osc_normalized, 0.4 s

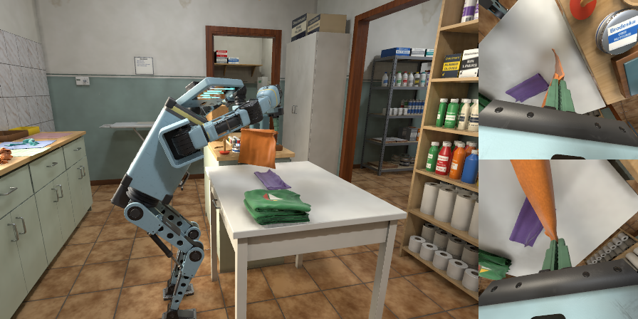R 595 -13 1084, 10 -10 -99, 71 71 0, 3. L 435 148 1087, 9 -9 -99, 72 69 0, 3. Base. Camera 28 -1446 1291, 23 94 -25, 97 -24 1

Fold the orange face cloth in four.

[-0.186, -0.171, 0.085, 0.005, 0.010, -0.359, 0.96, 0.057, 0.000, 0.091, 0.002, -0.010, -0.353, 1.00, 0.000, 0.000, 0.000]
